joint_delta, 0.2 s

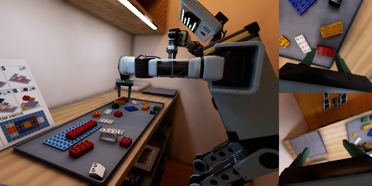R joints 151 46 -90 113 -59 102 -110, 401 -201 1126, -1 0 -100, 0 100 0, 110. L joints 115 9 -87 55 85 -90 -32, 635 79 884, 0 1 -100, 98 21 0, 62. Torso joints 387. Camera 115 890 1125, 43 -87 -22, -89 -46 6

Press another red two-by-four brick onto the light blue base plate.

L497497500495498502504500
